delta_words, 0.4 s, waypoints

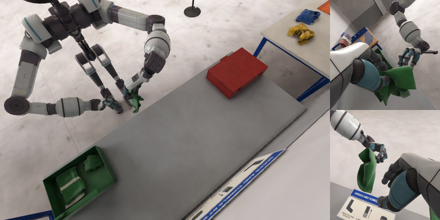R -392 962 475, 90 14 -41, 13 -99 -6, 36, tips 22 31 153, 30 87 155, 6 87 155. L -236 784 483, -14 99 -8, 89 16 43, 4, tips 24 -60 150, 30 -85 154, 5 -83 153. Base. Camera 1988, -6 90 42, 100 7 0

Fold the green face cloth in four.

R right 43 up 9 near 2 tipnear 1 ccw 2 tipright 2 open 1t500499500i500500500m500499500 L up 1 tipaway 0 close 4t501480489i499517495m501507497 B500500500
